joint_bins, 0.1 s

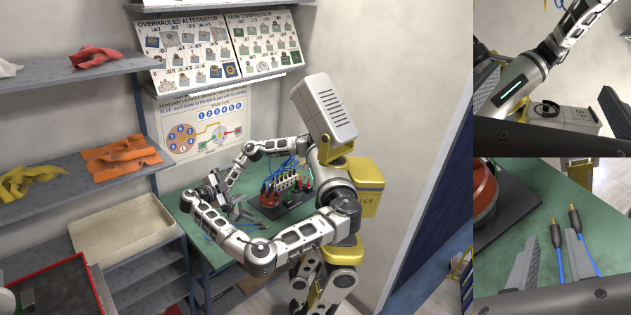R joints 76 18 -123 63 127 -98 30, 325 -169 54, -82 -11 -56, -13 99 0, 29. L joints 83 33 -76 77 -15 92 -130, 388 37 413, -69 -71 -13, 41 -53 74, 110. Torso joints 476. Base. Camera 342 911 1043, 4 -86 -52, -100 -5 -1

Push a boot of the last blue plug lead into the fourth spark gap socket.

126 127 123 129 129 134 127 66 128 128 128 128 128 128 128 255 128 128 128 128
